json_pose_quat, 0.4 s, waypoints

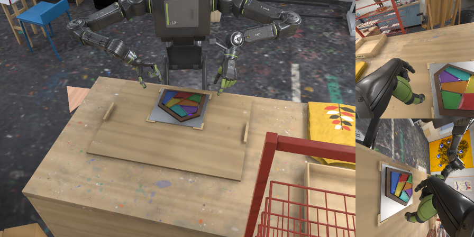R 411 -137 167, 45 29 -84, -56 83 -1, 43, tips 15 7 124, 15 87 125, 7 43 74, -10 40 66, -21 39 59. L 425 162 144, 6 -39 -92, -99 -14 0, 44, tips 15 -6 124, 15 -87 126, 6 -44 74, -10 -40 66, -21 -39 60. Base. Camera 1580 54 1111, -70 -5 -71, -3 100 -4
{"right": {"position": [0.411, -0.137, 0.167], "rotation": [0.270, -0.281, 0.918, 0.077], "gripper": 0.043, "thumb": [0.015, 0.007, 0.124], "index": [0.015, 0.087, 0.125], "middle": [0.007, 0.043, 0.074], "ring": [-0.010, 0.040, 0.066], "little": [-0.021, 0.039, 0.059]}, "left": {"position": [0.425, 0.162, 0.144], "rotation": [0.132, 0.740, -0.641, 0.154], "gripper": 0.044, "thumb": [0.015, -0.006, 0.124], "index": [0.015, -0.087, 0.126], "middle": [0.006, -0.044, 0.074], "ring": [-0.010, -0.040, 0.066], "little": [-0.021, -0.039, 0.060]}, "base": [0.000, 0.000, 0.000]}

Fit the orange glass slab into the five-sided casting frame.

{"right": {"position": [0.411, -0.135, 0.167], "rotation": [0.269, -0.281, 0.918, 0.078], "index": [0.015, 0.087, 0.126]}, "left": {"position": [0.425, 0.161, 0.144], "gripper": 0.045, "ring": [-0.010, -0.040, 0.065], "little": [-0.021, -0.039, 0.059]}}
